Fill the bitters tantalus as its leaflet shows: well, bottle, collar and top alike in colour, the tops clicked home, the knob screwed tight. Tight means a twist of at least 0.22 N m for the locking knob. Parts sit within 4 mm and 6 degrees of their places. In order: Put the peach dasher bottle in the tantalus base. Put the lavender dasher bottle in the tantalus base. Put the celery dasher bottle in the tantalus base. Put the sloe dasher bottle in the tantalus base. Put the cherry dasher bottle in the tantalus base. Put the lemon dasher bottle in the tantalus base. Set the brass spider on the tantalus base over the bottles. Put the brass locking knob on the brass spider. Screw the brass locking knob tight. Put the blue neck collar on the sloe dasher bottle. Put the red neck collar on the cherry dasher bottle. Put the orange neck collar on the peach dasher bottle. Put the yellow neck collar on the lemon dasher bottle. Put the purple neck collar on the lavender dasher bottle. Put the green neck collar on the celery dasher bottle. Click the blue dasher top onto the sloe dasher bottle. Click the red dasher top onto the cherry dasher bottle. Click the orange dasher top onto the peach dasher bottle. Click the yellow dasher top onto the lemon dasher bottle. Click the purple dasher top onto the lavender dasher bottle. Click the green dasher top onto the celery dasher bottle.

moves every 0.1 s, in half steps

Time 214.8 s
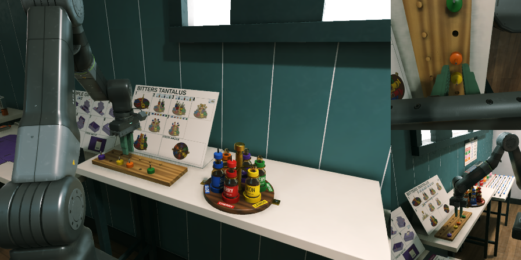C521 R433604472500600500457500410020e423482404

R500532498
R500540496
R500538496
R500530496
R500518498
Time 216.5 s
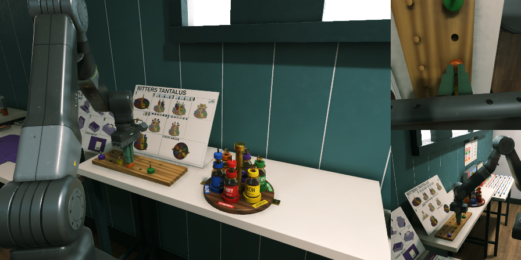C521 R434613471500600500457500410005e423486409

R541438485
R570434477
R588440472
R592450470
R594454468
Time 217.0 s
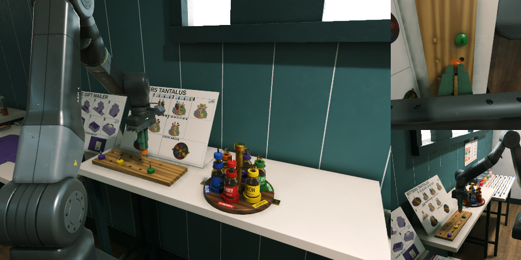C521 R452597466499600500457500410005e432479398

R596456468
R596456468
R596458468
R596458468
R596458468
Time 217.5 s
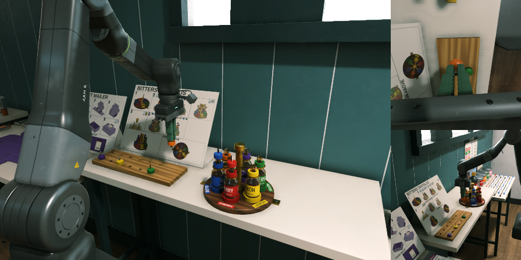C521 R478585458499600500457500410005e441475390

R594456468
R594458468
R596460468
R596462468
R592466470
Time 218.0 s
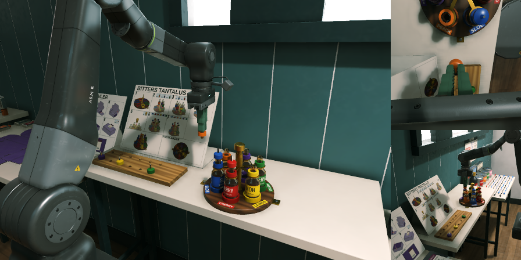C521 R504574450499600500457500410005e451475386

R588472472
R572490477
R549508481
R525514490
R506510496
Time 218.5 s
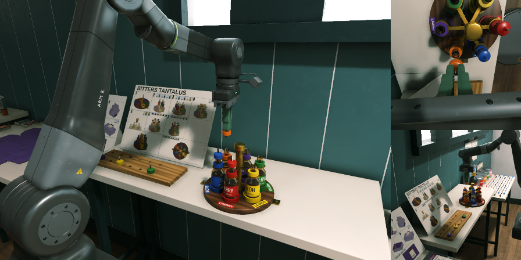C521 R521573444499600500457500410005e459478387

R498506498
hold
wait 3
R498498500
R496498500
R496500500
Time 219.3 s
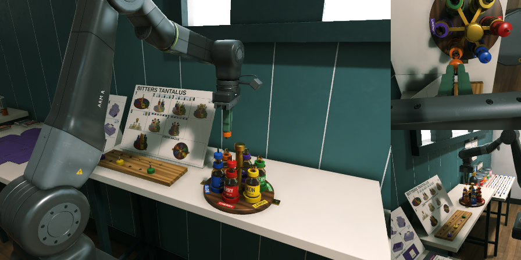C521 R521574444500600500457500410005e459478387

hold
hold
hold
R498516498
R500532498
R500540498
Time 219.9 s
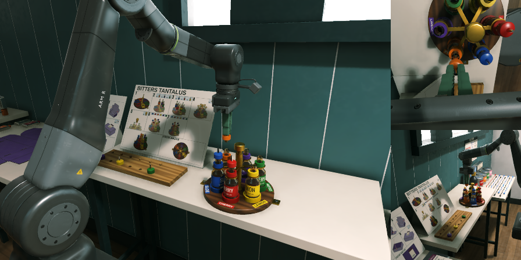C521 R521578444500600500457500410005e460479388

R500536498
R498530498
R498522498
R498516498
R498512498
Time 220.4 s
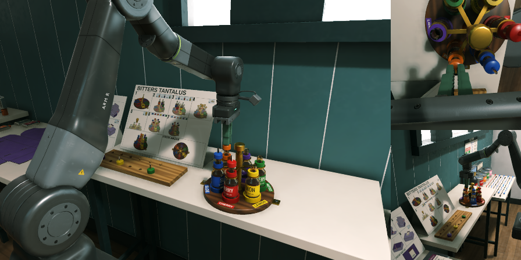C521 R521586444500600500457500410005e462481391

R498506500
hold
hold
R498514500
R498524498
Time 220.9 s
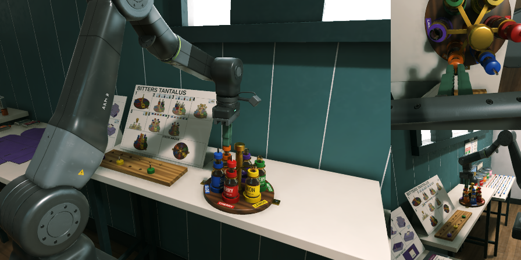C521 R521586444500600500457500410005e462481391

R498530498
R500534498
hold
R498532498
R498516500
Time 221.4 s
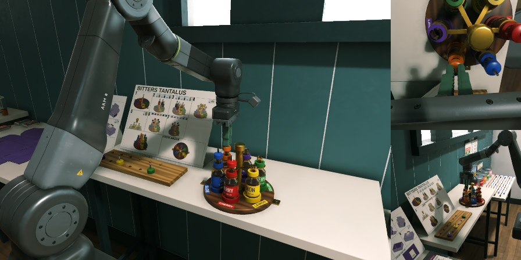C521 R521586444501600501457501410006e462481391

R498502500
R498496498
R498494498
R498496498
R500500500
R498502498
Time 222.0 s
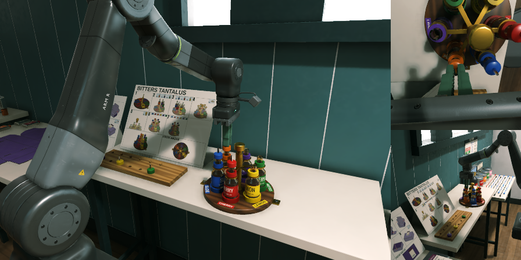C521 R521586444500600500457500410006e462481391

R498500498
hold
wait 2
R498500498500500500514
hold
hold
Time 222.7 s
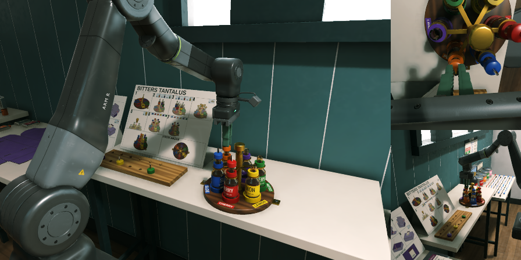C521 R521586444500600500457500410018e462481391

hold
R498496500
R494476502
R484458505
R453462515
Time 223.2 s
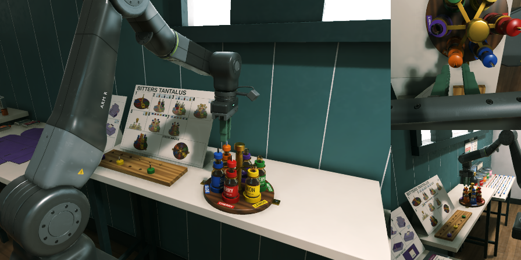C521 R519581445500600500457500410020e460480389

R420478527
R402496531
R400508531
R400514531
R400518531
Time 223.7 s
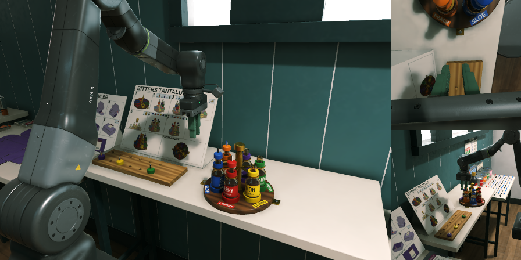C521 R493582454500600500457500410020e448476389

R400518531
R402518531
R402518529
R402520529
R402520529
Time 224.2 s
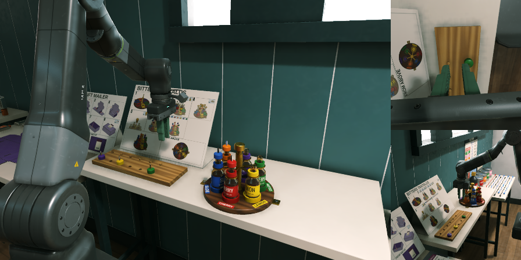C521 R466587463500600500457500410020e438476392

R402520531
R402520529
R402520529
R402520529
R404522530
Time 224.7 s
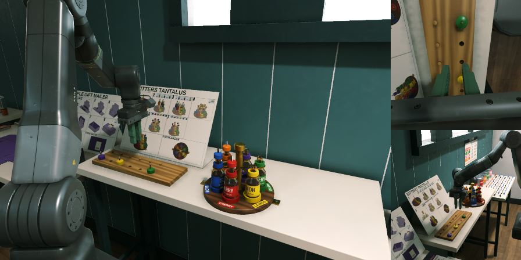C521 R439593472500600500457500410020e427479398

R410526528
R418532524
R439534518
R463534510
R484526503
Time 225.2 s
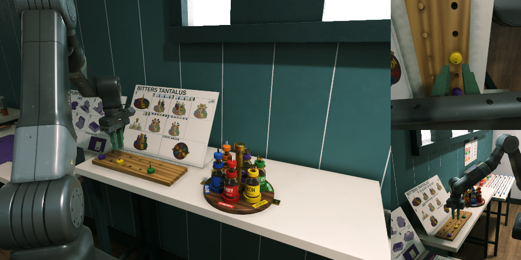C521 R422602478500600500457500410020e418484406

R496514500
R500504498
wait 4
R502498496
hold
R502498496
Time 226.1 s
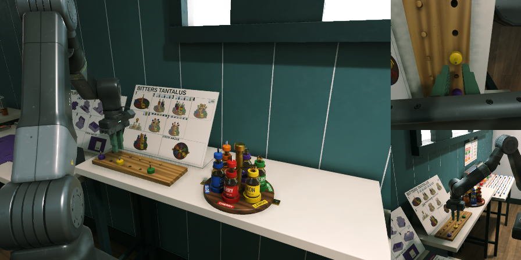C521 R422604478500600500457500410020e418485407

R502498496
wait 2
R500516498
R500532498
R502540496
R502536496
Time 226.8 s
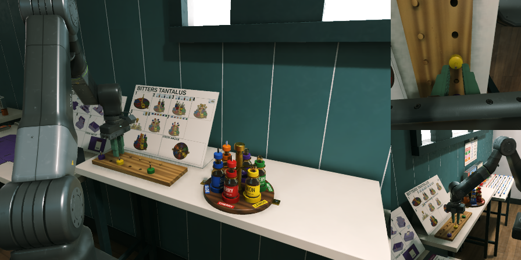C521 R422610477500600500457500410020e417487410

R500528498
R500518498
hold
hold
R500498498502500500480
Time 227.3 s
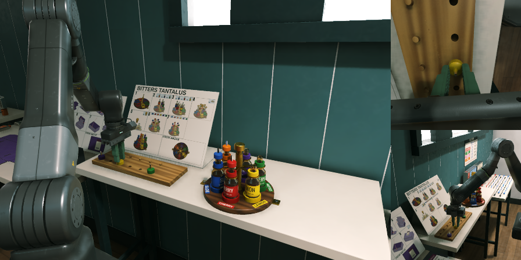C521 R422614477500600500457500410020e417489413

hold
R500498498500500500500
hold
hold
hold
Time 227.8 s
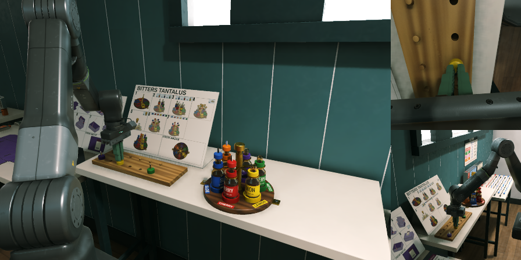C521 R422614478500600500457500410005e417489413

R502496496
R506476494
R515454491
R540440477
R567438462
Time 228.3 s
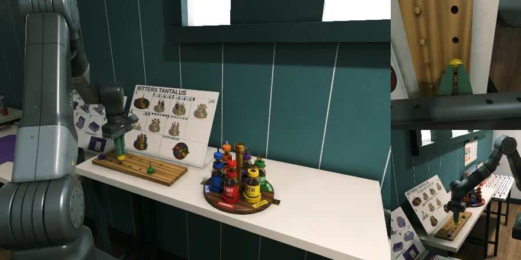C521 R426606475500600500457500410005e420485407

R583444454
R590452450
R592458448
R592460448
R592462450
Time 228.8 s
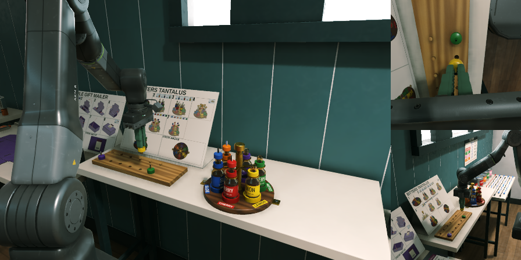C521 R450593463499600500457500410005e431476393

R592462448
R592462450
R592462448
R592462450
R592462450
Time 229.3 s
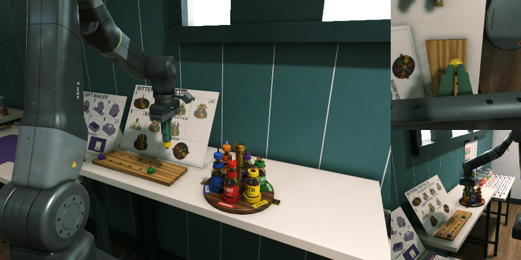C521 R475583449499600500457500410005e439472382

R592462450
R594462450
R592464448
R592466450
R594468450
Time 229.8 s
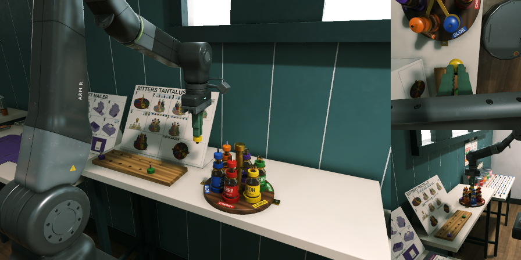C521 R500573436499600500457500410005e446471375

R594472450
R594478448
R596486450
R593494452
R587504456
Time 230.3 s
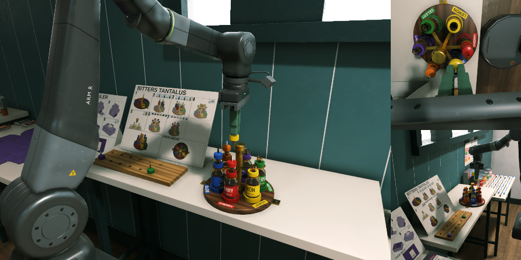C521 R527568422499600500457500410005e457473374

R569516465
R546526477
R521522489
R504514496
R498504498
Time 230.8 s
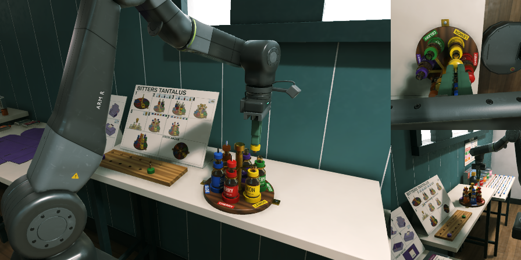C521 R538574417500600500457500410005e465476376

hold
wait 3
R496498500
R494498502
hold
hold
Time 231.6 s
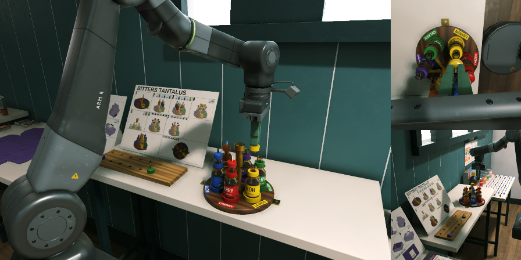C521 R538574417500600500457500410005e464476376

hold
R496516498498500496500
R496534500497500492500
R496540500497500492500
R498538500497500492500
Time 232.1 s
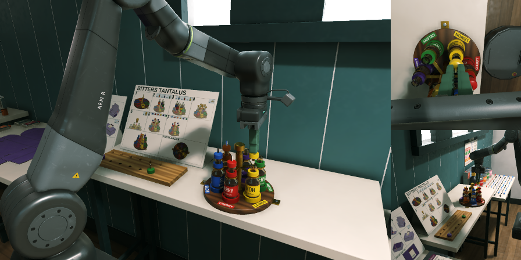C521 R537581417504600498457500410005e465477378

R498530498
R498522498
R498516498
R498512500
R496506500
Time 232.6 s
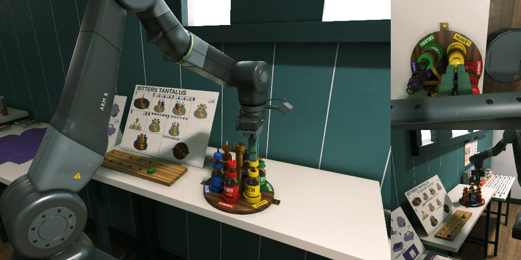C521 R537586417506600497457500410005e466478380

hold
hold
R498514498
R498524498
R496530500
R496534500
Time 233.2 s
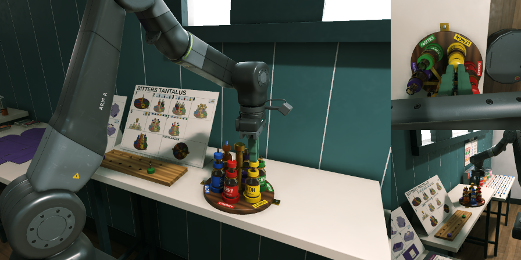C521 R538586417507600498457501410005e467478380

R496536500
R496532500
R496518500
R496502500
R496498500
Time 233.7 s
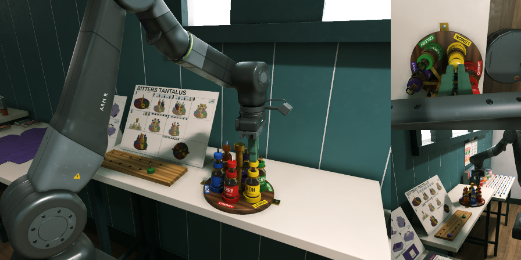C521 R537586417506600497457500410005e466478380

R498494500
R498498498
R498502498
hold
hold
R496502500500500500515
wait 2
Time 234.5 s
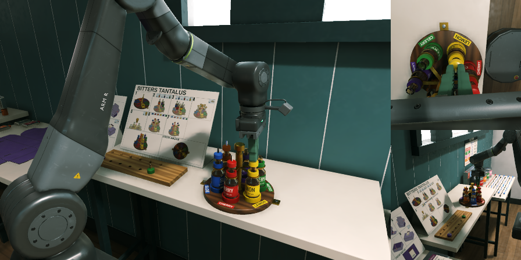C521 R537586417506600497457500410005e466478380

hold
hold
hold
R496486500
R492462499
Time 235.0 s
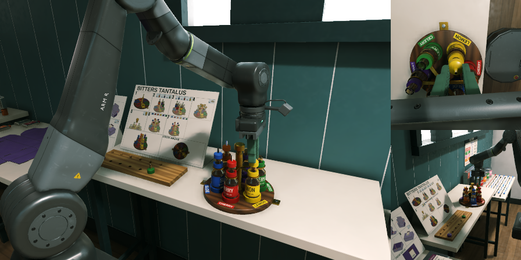C521 R537586417506600497457500410020e466478380

R472444506
R441440516
R416454530
R405476540500500502500
R403496547
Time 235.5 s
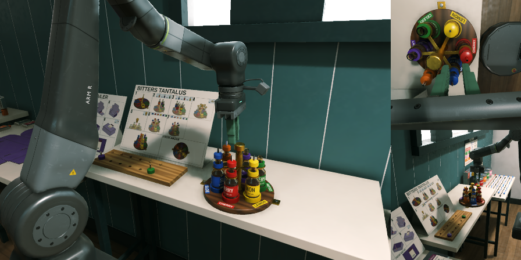C521 R521574424506600497457500410020e453472375

R400510549502500502500
R402514549502500502500
R404516550
R404518550502500502500
R402518551
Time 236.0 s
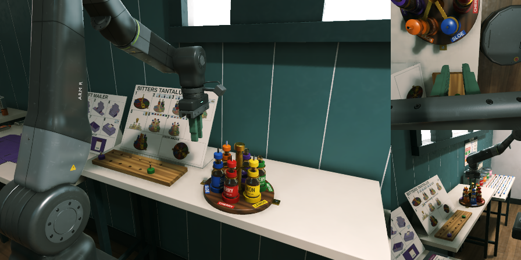C521 R495578437505600498457500410020e443471377

R404516552502500502500
R404518550
R404518550502500504500
R404518552
R406518552
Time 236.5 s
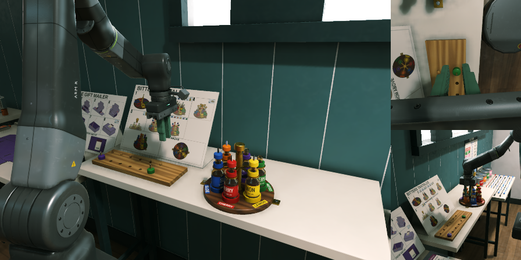C521 R469583452503600499457500410020e436472383

R406518550
R406518550502500502500
R404516550
R404518550
R406518552502500502500
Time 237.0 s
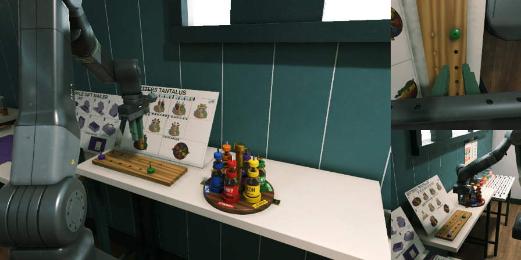C521 R443588466503600499457500410020e427476393

R406518550502500504500
R406518550
R406518550
R406520550502500502500
R411524546
